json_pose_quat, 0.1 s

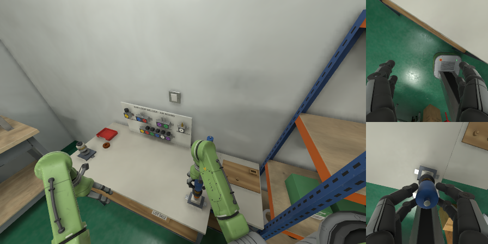R 423 -126 214, 0 0 -100, -20 -98 0, 34, tips 18 -25 147, 18 26 147, -18 25 147, -18 -26 147. L 394 354 251, 0 0 -100, 0 -100 0, 126, tips 18 74 147, 18 -74 147, -18 -74 147, -18 74 147. Base. Camera 118 -10 858, 78 -9 -62, -12 -99 0
{"right": {"position": [0.423, -0.126, 0.214], "rotation": [0.001, 0.995, -0.102, 0.001], "gripper": 0.034, "thumb": [0.018, -0.025, 0.147], "index": [0.018, 0.026, 0.147], "middle": [-0.018, 0.025, 0.147], "ring": [-0.018, -0.026, 0.147]}, "left": {"position": [0.394, 0.354, 0.251], "rotation": [0.000, 1.000, 0.000, -0.001], "gripper": 0.126, "thumb": [0.018, 0.074, 0.147], "index": [0.018, -0.074, 0.147], "middle": [-0.018, -0.074, 0.147], "ring": [-0.018, 0.074, 0.147]}, "base": [0.000, 0.000, 0.000]}

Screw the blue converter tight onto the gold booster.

{"right": {"position": [0.423, -0.125, 0.215], "rotation": [0.001, 1.000, 0.015, 0.001], "gripper": 0.026, "thumb": [0.018, -0.019, 0.147], "index": [0.018, 0.021, 0.147], "middle": [-0.018, 0.019, 0.147], "ring": [-0.018, -0.021, 0.147]}}
